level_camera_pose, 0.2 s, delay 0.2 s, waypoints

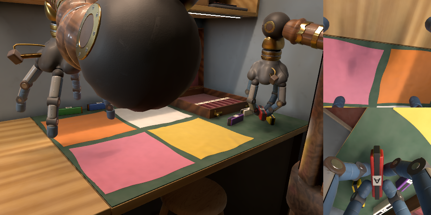R 360 250 869, 3 99 13, -53 -9 84, 28, tips 0 -25 177, 23 1 177, 2 23 177, -23 -1 177. L -233 196 625, -8 99 11, -99 -8 -7, 195, tips 0 110 179, 110 0 179, 0 -110 179, -110 0 179. Base. Camera 324, 1 28 96, 100 -3 0
R590562467503599513447491584028t500500500i500500500m500500500r500500500 L442549406492599511401492493195t500500500i500500500m500500500r500500500 B500500500

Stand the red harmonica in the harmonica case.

R583562472500599514430490571012t500507496i490492495m493490495r510507495 L442549406491599511401492491195 B499501500
